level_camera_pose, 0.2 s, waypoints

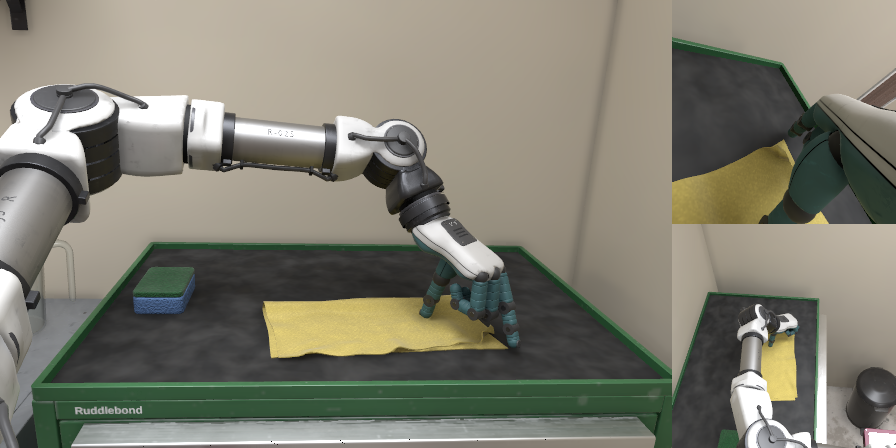R 178 308 626, 4 100 -5, 72 -7 -69, 78, tips 16 -18 121, 16 106 124, 6 43 74, -10 41 66. Camera 324, 1 28 96, 100 -3 0
R544577407504600495572493431078t500500500i500500500m500500500r500500500

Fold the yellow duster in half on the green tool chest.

R545577406504600495572493431072t499506502r500500499
